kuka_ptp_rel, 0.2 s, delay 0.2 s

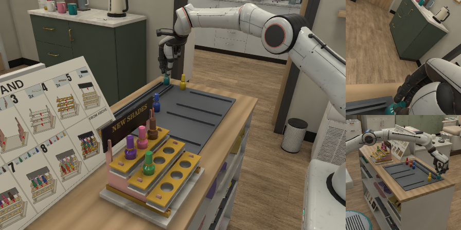R joints 27 57 42 -26 53 5, 831 -397 81, 1 0 -100, 76 -65 1, 6, tips 21 52 176, 34 78 178, 9 81 178, -14 57 88, -30 57 79. Torso joints 450. Base. Camera 299 673 509, 36 -79 -49, -90 -44 4

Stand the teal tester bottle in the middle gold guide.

PTP_REL {A1 -0.43, A2 -2.83, A3 3.35, A4 -0.30, A5 -0.53, A6 0.89}
GRIP(0.0)
SET_ring({ring_x 0.1, ring_y 0.1, ring_z -1.4})
SET_little({little_x 0.0, little_y 0.2, little_z -1.2})
